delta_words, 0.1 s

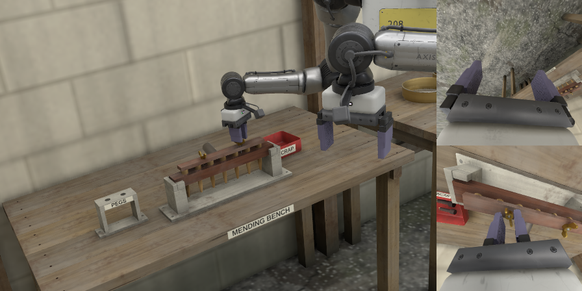R -18 680 1640, 1 100 0, -56 0 -83, 20. L 191 410 890, 0 100 0, -83 0 56, 94. Base. Camera 862, -5 39 92, 99 13 0

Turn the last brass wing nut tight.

R down 5 away 1 ccw 4 close 20 L right 0 B500500500
